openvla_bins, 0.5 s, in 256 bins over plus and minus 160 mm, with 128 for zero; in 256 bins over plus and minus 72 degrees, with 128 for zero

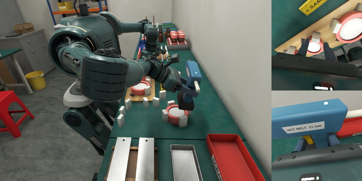R 222 -5 616, 90 41 14, -11 53 -84, 58. L 84 -142 987, -2 78 62, -77 39 -51, 46. Base. Camera 513, -8 -85 -52

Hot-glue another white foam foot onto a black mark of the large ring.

128 128 128 128 128 128 128 128 128 128 128 129 129 106 56 128 128
